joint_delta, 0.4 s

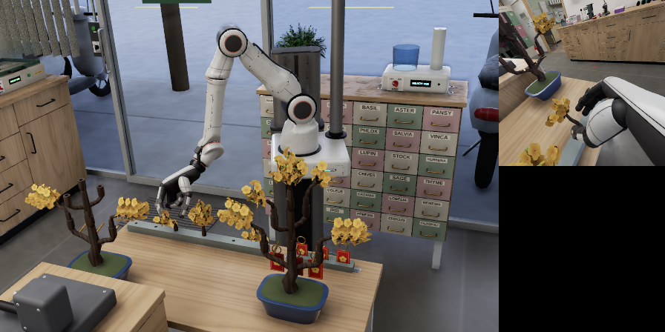R joints 78 36 134 -22 -51 87, 322 -471 93, 73 2 -68, -8 -99 -11, 36, tips 21 38 176, 34 95 178, 9 95 178, -14 57 93, -31 55 85. Torso joints 574. Base. Camera 1921 -73 1033, -90 -6 -43, -4 100 -6

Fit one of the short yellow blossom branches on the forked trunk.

R497503498503501500500t500500500m500500499r500500500l500500499 B500500500
